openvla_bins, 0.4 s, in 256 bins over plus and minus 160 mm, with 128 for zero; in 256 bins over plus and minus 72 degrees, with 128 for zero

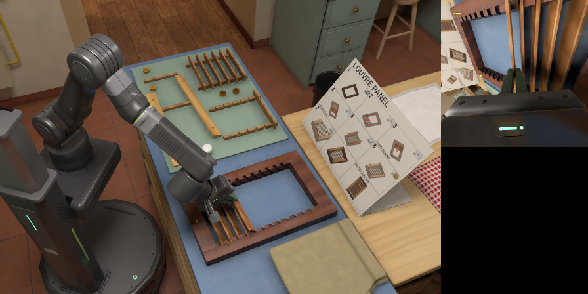R 35 157 1251, 56 26 79, -71 64 30, 5. Base. Camera 2001, 0 -65 -76

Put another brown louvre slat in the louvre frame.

133 131 132 127 129 128 0 128 128 128
